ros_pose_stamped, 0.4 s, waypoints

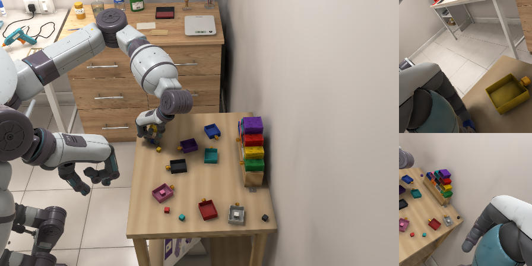R 545 -315 1208, 0 1 -100, 91 42 0, 11, tips 21 35 153, 23 80 154, 9 54 92. L 607 207 823, 0 0 -100, 94 -33 0, 2, tips 21 -42 154, 24 -74 155, 9 -55 88. Base. Camera 744 -831 1834, 3 72 -69, 100 -5 -1
right_pose: {position: {x: 0.5451, y: -0.3152, z: 1.2082}, orientation: {x: -0.539, y: -0.842, z: -0.003, w: 0.001}}
right_gripper: {position: 0.0114}
right_thumb: {thumb_x: 0.0214, thumb_y: 0.0354, thumb_z: 0.1531}
right_index: {index_x: 0.0233, index_y: 0.0803, index_z: 0.1543}
right_middle: {middle_x: 0.0089, middle_y: 0.0540, middle_z: 0.0925}
left_pose: {position: {x: 0.6067, y: 0.2067, z: 0.8230}, orientation: {x: 0.817, y: 0.577, z: 0.001, w: 0.001}}
left_gripper: {position: 0.0016}
left_thumb: {thumb_x: 0.0215, thumb_y: -0.0425, thumb_z: 0.1535}
left_index: {index_x: 0.0238, index_y: -0.0743, index_z: 0.1551}
left_middle: {middle_x: 0.0088, middle_y: -0.0547, middle_z: 0.0879}
base: {forward: 0.0000, left: 0.0000, turn_left: 0.000}

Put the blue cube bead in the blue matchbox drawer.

right_pose: {position: {x: 0.5449, y: -0.3151, z: 1.2082}, orientation: {x: -0.539, y: -0.842, z: -0.003, w: 0.001}}
right_gripper: {position: 0.0117}
right_thumb: {thumb_x: 0.0215, thumb_y: 0.0350, thumb_z: 0.1531}
right_index: {index_x: 0.0232, index_y: 0.0805, index_z: 0.1543}
right_middle: {middle_x: 0.0089, middle_y: 0.0540, middle_z: 0.0922}
left_pose: {position: {x: 0.6067, y: 0.2067, z: 0.8301}, orientation: {x: 0.817, y: 0.577, z: 0.001, w: 0.001}}
left_gripper: {position: 0.0000}
left_thumb: {thumb_x: 0.0224, thumb_y: -0.0499, thumb_z: 0.1517}
left_index: {index_x: 0.0250, index_y: -0.0683, index_z: 0.1536}
left_middle: {middle_x: 0.0088, middle_y: -0.0547, middle_z: 0.0824}
base: {forward: 0.0000, left: 0.0001, turn_left: 0.000}
